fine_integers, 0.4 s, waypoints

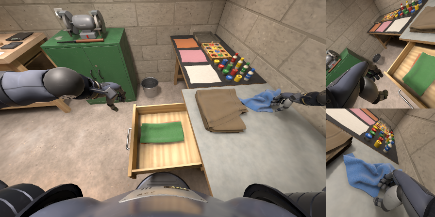R 532 -681 850, 0 1 -100, 99 -12 0, 30, tips 15 25 124, 21 69 125, 4 70 125, -13 70 121, -28 72 109. L 427 191 1002, 0 0 -100, -97 26 0, 38, tips 15 -21 124, 21 -73 125, 4 -73 125, -13 -74 122, -27 -76 109. Base. Head 0 53. Camera 124 0 1368, 61 0 -80, 0 -100 0
53220,-68070,85011,-23511,-20744,-63,2957,1534,2472,12426,2097,6902,12546,412,6956,12518,-1275,6988,12143,-2804,7200,10939,42713,19104,100215,19106,-24923,10,3777,1481,-2053,12446,2086,-7334,12539,420,-7326,12527,-1294,-7415,12193,-2749,-7599,10883,0,0,0,2,9193

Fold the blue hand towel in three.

53880,-68595,82520,-23728,-20585,38,2991,1524,2484,12425,2100,6897,12548,411,6950,12522,-1278,6982,12147,-2789,7270,10937,42741,19136,100195,19108,-24920,8,3767,1475,-1986,12456,2083,-7353,12564,418,-7307,12521,-1296,-7397,12189,-2743,-7584,10883,-2,0,5,-15,9190
